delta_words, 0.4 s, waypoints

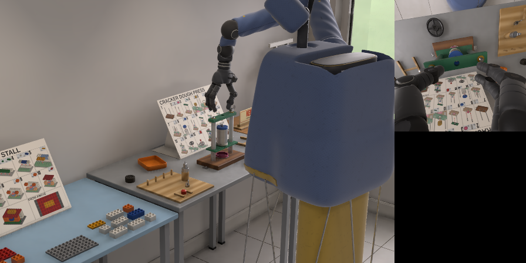R 110 807 2765, -8 99 -7, -80 -10 -60, 70, tips 0 -47 175, 15 46 177, -15 45 177. Base. Camera 1815, 0 32 95, 100 0 0

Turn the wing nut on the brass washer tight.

R left 5 down 1 away 9 ccw 3 close 1t500501499i500500500m500501501 B500500500
